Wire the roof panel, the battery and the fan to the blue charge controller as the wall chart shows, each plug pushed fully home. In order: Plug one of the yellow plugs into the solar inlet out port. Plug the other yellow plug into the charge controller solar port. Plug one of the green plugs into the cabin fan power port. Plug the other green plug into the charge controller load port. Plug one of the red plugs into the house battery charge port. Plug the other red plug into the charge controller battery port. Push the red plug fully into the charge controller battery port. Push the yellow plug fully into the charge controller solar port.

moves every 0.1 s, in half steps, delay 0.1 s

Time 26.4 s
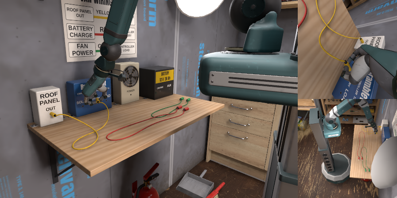C516 R446564455507581559417538458003t518534606i518558608m506545563e504432421

R442522454504454473500
R436538474503462479500
R446544497501478487500t502518489
R463538509
R485524510500500500500
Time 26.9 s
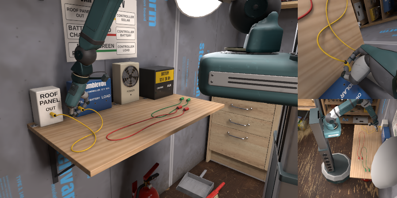C516 R432571449503578563443553437003t518534606i518558608m506545563e495442416

Rt502516491i504484490
R498500501i503485491
Rt501511494i502488494m500501499
R501500502t501509496i502490496
R506498510501498497500
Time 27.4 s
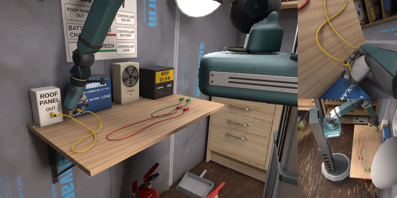C516 R431573450503578563443553437003t518534606i518558608m506545562e493446417

R513498520501496494500
R517498530500494493500
R520500535501494490500
R518498536501494490500
R514498534500496493500
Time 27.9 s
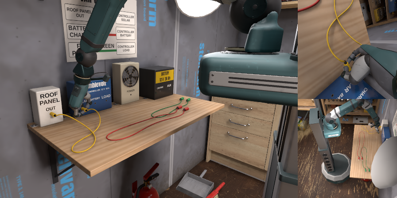C516 R435573456505577564449557435003t517533607i519558609m506546562e495446420

R503498527500498496500
R494500520501498497500
R491500515
R492500510
R493498507
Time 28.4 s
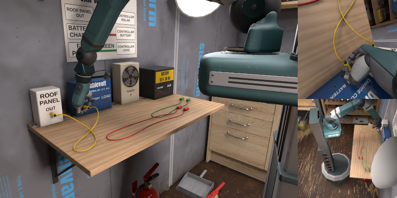C516 R434572461506577564452558434003t517533607i519558609m506546562e495448423

R494500506
R493500507
R491498508
R489498509t501511494i501489493m500499501
R488498510t501513493i502487492
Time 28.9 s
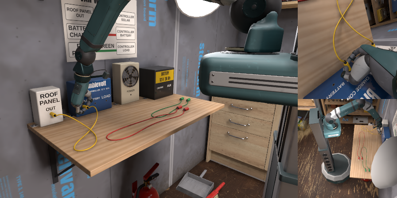C516 R433572463506577564452558434003t518533607i519558609m506546562e495449424

R487498513t501515492i503485491
R486496516t501517491i504484490
R486496516t501518490i504482488
R485496514t500518490
Ri504481487
